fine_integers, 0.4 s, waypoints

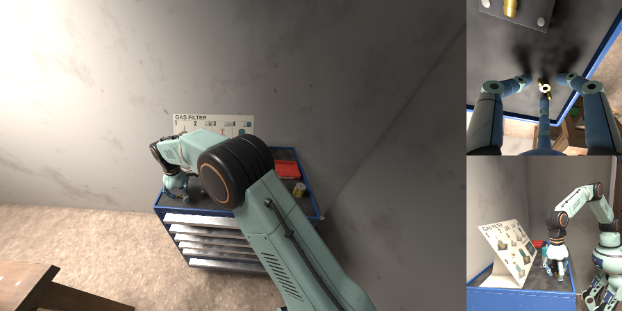R 499 344 15, 0 0 -100, -88 48 0, 46, tips 0 -31 147, 27 15 147, -26 15 147. Base. Camera 55 194 589, 75 -14 -65, -18 -98 0
49881,34407,1532,-16024,27021,74,4556,0,-3116,14664,2731,1538,14691,-2562,1529,14664,0,0,0

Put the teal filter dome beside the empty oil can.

50005,33451,7531,-16019,27032,44,7179,0,-4416,14650,3735,2165,14676,-3824,2238,14659,12,3,1
